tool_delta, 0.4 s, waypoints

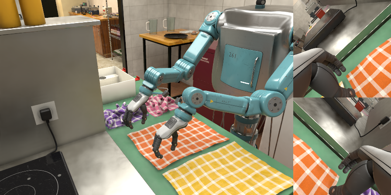R -59 536 845, 0 100 0, -86 0 -52, 45, tips 15 17 124, 21 77 125, 4 77 125. L 55 536 657, 0 100 0, 86 0 52, 45, tips 15 -17 124, 21 -77 125, 4 -77 125. Base. Camera 601, -1 44 90, 100 3 0

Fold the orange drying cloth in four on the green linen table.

R497504549500500501501t500500500i500500500m500499500 L504494549500500500501t500500500i500500500m500500500 B500500500
